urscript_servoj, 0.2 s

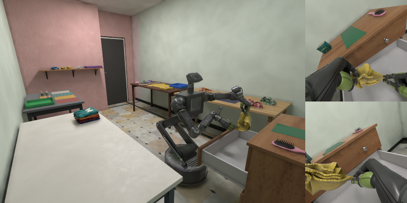R joints 48 5 -77 113 -20 -96 143, 476 109 772, 65 64 -41, 71 -70 3, 0, tips 15 42 126, 16 56 127, 7 44 64, -10 41 57, -22 41 52. L joints 92 49 -65 113 68 -95 61, 492 187 893, 1 -5 -100, -100 -3 -1, 0, tips 5 -41 122, 17 -54 125, 7 -45 63, -10 -43 56, -22 -42 51. Torso joints 191. Base. Camera 1049 -1215 1370, -79 55 -27, 58 81 -2
servoj([0.8444, 0.0844, -1.3376, 1.9642, -0.3552, -1.6796, 2.4997]) # right
rq_move(255) # right
set_thumb([0.015, 0.042, 0.126]) # right
set_index([0.016, 0.056, 0.127]) # right
set_middle([0.007, 0.044, 0.064]) # right
set_ring([-0.010, 0.041, 0.057]) # right
set_little([-0.022, 0.041, 0.052]) # right
servoj([1.6054, 0.8500, -1.1360, 1.9734, 1.1949, -1.6516, 1.0714]) # left
rq_move(255) # left
set_thumb([0.005, -0.041, 0.122]) # left
set_index([0.017, -0.054, 0.125]) # left
set_middle([0.007, -0.045, 0.063]) # left
set_ring([-0.010, -0.043, 0.056]) # left
set_little([-0.022, -0.042, 0.051]) # left
set_torso([0.191])
set_base([0.000, 0.000, 0.0000])

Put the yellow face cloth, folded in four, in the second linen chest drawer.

servoj([0.8842, 0.1831, -1.2665, 2.0554, -0.1778, -1.6037, 2.3802]) # right
set_thumb([0.020, 0.085, 0.102]) # right
set_index([0.025, 0.012, 0.101]) # right
set_middle([0.007, 0.044, 0.063]) # right
set_ring([-0.010, 0.042, 0.056]) # right
set_little([-0.021, 0.041, 0.052]) # right
servoj([1.5639, 0.8960, -1.1179, 1.9859, 1.2068, -1.5965, 1.0682]) # left
set_thumb([0.020, -0.076, 0.103]) # left
set_index([0.023, -0.022, 0.105]) # left
set_little([-0.021, -0.042, 0.052]) # left
set_base([0.000, 0.000, 0.0001])
